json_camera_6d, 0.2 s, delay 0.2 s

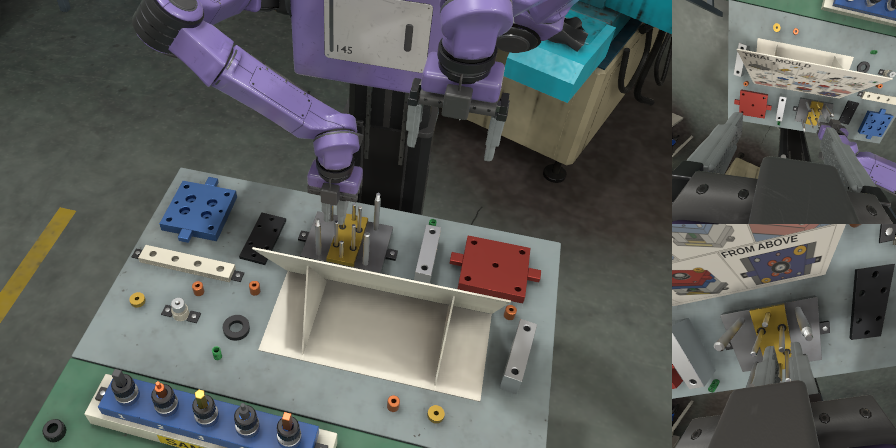R -2 -19 1360, 0 65 76, -97 -20 16, 17. L 157 -112 932, 0 64 77, -97 -20 17, 94. Base. Camera 1975, 0 -64 -77
{"right": {"position": [-0.002, -0.019, 1.360], "rotation": [-0.255, 0.738, -0.624, -0.967, -0.196, 0.163], "gripper": 0.017}, "left": {"position": [0.157, -0.112, 0.932], "rotation": [-0.259, 0.739, -0.622, -0.966, -0.198, 0.166], "gripper": 0.094}, "base": [0.000, 0.000, 0.000]}

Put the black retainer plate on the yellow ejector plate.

{"right": {"position": [-0.075, -0.046, 1.378], "rotation": [-0.279, 0.735, -0.618, -0.960, -0.214, 0.178], "gripper": 0.057}, "left": {"position": [0.156, -0.113, 0.932], "rotation": [-0.259, 0.740, -0.621, -0.966, -0.198, 0.166], "gripper": 0.094}, "base": [0.000, 0.000, 0.000]}
